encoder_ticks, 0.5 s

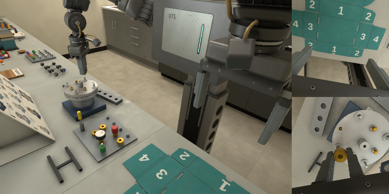R joints 125 47 -125 131 -68 12 -149, 411 -317 171, 0 1 -100, 67 74 1, 25. L joints -26 139 40 121 -67 37 157, 423 344 324, 0 0 -100, 0 -100 0, 110. Torso joints 753. Base. Camera 696 438 517, -56 -63 -53, -76 65 3
3469,2582,623,3541,1273,2183,358,25,1750,3631,2506,3420,1284,2473,3832,110,753,0,0,2048

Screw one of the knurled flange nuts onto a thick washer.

3458,2594,615,3543,1270,2164,300,0,1750,3632,2507,3421,1285,2473,3834,110,753,0,0,2048
